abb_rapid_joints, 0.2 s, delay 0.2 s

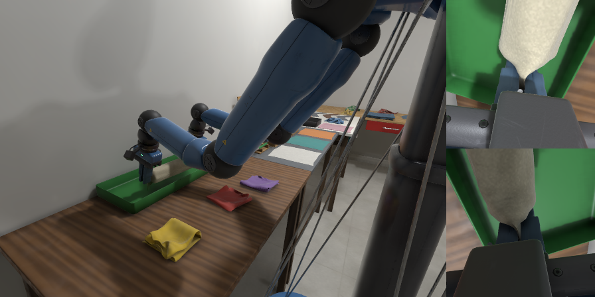R joints -11 26 77 -2 -91 -79, 630 -117 72, 22 0 -97, 97 0 22, 7. L joints -10 27 76 -2 -90 -80, 636 130 72, 22 0 -98, -98 0 -22, 10. Torso joints 678. Base. Camera -2 626 456, 50 -80 -32, -84 -54 4
T_ROB_R: MoveAbsJ [-11.1,26.1,77.2,-2.3,-90.6,-79.2], vmax, fine, tool0;
T_ROB_R: g_MoveTo 7.1;
T_ROB_L: MoveAbsJ [-9.7,26.7,76.1,-2.3,-90.4,-80.5], vmax, fine, tool0;
T_ROB_L: g_MoveTo 9.5;
Set_torso [678.5];
Set_base [0.0,0.0,0.0];

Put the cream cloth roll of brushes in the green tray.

T_ROB_R: MoveAbsJ [-10.9,28.6,69.9,-2.1,-86.8,-79.3], vmax, fine, tool0;
T_ROB_R: g_MoveTo 5.9;
T_ROB_L: MoveAbsJ [-9.6,29.1,68.9,-2.2,-86.5,-80.4], vmax, fine, tool0;
T_ROB_L: g_MoveTo 7.5;
Set_base [0.1,0.0,0.0];
